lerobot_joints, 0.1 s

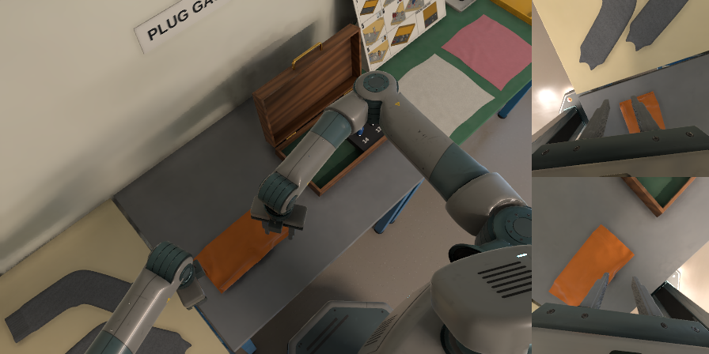R joints 81 20 -91 119 -99 91 -24, 463 -19 99, -1 -1 -100, -85 -53 1, 53. L joints 81 52 -85 125 -96 91 -30, 490 245 128, -1 -1 -100, 98 -21 -1, 50. Torso joints 713. Base. Camera 200 233 1176, 34 -28 -90, -68 -73 -3
{"right_j1.pos": 81.1, "right_j2.pos": 20.0, "right_j3.pos": -91.4, "right_j4.pos": 118.6, "right_j5.pos": -99.2, "right_j6.pos": 90.5, "right_j7.pos": -23.6, "right_grip.pos": 41, "left_j1.pos": 80.8, "left_j2.pos": 52.0, "left_j3.pos": -85.2, "left_j4.pos": 124.9, "left_j5.pos": -95.6, "left_j6.pos": 90.9, "left_j7.pos": -29.6, "left_grip.pos": 39, "t1.pos": 713.4, "forward.pos": 0.0, "left.pos": 0.0, "turn_left.pos": 0.0}

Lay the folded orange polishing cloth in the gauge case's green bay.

{"right_j1.pos": 82.7, "right_j2.pos": 16.2, "right_j3.pos": -91.9, "right_j4.pos": 111.4, "right_j5.pos": -98.1, "right_j6.pos": 89.1, "right_j7.pos": -49.5, "right_grip.pos": 41, "left_j1.pos": 83.2, "left_j2.pos": 55.0, "left_j3.pos": -83.8, "left_j4.pos": 117.2, "left_j5.pos": -92.8, "left_j6.pos": 92.3, "left_j7.pos": -47.8, "left_grip.pos": 39, "t1.pos": 713.4, "forward.pos": 0.0, "left.pos": -0.1, "turn_left.pos": 0.0}
